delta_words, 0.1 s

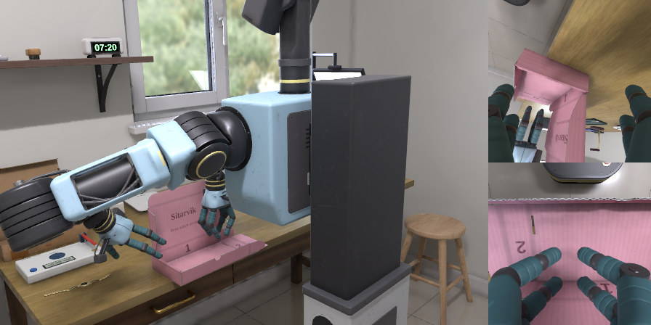R -93 510 1199, 0 100 -1, -73 0 -69, 16, tips 19 -16 131, 19 16 131, -19 16 131, -19 -16 131. L -285 477 1029, 36 75 56, -91 16 37, 112, tips 19 66 131, 19 -66 131, -19 -66 131, -19 66 131. Base. Camera 584, -1 25 97, 100 3 0

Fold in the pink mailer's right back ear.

R right 16 up 10 away 16 tipnear 2 tipleft 2 open 1t500500500i500500500m500500500r500500499 L right 25 up 3 near 6 tipnear 11 ccw 14t500500500i500500500m500500500r500500500 B500500500
